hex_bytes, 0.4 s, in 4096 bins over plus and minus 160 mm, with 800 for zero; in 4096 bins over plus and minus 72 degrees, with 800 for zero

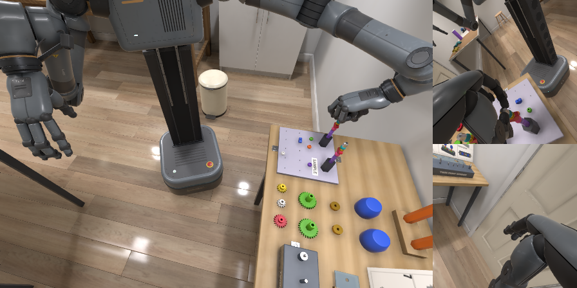R -356 361 299, 0 100 0, 21 0 -98, 96, tips 17 -13 122, 29 106 124, 6 107 125, -18 107 121. L 386 490 440, 0 100 1, 99 0 -14, 1, tips 17 -33 107, 25 -56 109, 6 -45 63, -14 -42 56. Base. Camera 639, -2 81 58, 100 2 0

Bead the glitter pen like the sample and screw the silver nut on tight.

8008008008008008000008008008008008008008008008008008008007FD8057C77FD7F7767F4A7EC86181E8007A2822800800800800800800800800800
